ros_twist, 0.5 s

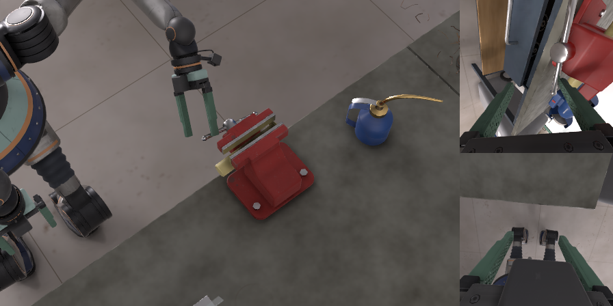R 411 9 999, 0 0 -100, 0 -100 0, 80. L 355 438 847, 74 -33 -59, 68 38 63, 80. Camera 1016 77 2232, -37 25 -90, 60 80 -3

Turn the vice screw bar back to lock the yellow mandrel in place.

right_twist: {linear: {x: 0.000, y: 0.000, z: 0.000}, angular: {x: 0.00, y: 0.00, z: 0.00}}
right_gripper: {position: 0.080}
left_twist: {linear: {x: -0.001, y: -0.004, z: -0.008}, angular: {x: 0.00, y: 0.00, z: 0.00}}
left_gripper: {position: 0.080}
